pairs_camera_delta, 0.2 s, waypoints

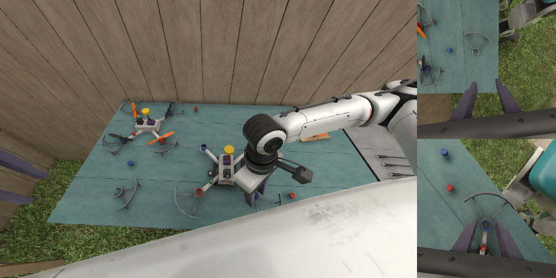R 146 178 436, 17 73 67, -76 53 -39, 45. L -400 107 313, 0 60 80, 9 80 -60, 45. Base. Camera 515, 0 -60 -80

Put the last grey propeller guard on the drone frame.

R: position x=+10 y=-26 z=-18 rotation rx=+0.2 ry=-0.3 rz=+0.5 | L: position x=+20 y=+4 z=+22 rotation rx=-0.1 ry=-0.2 rz=-0.1 grip=+10 | base forward=+0 left=+0 turn_left=+0.0
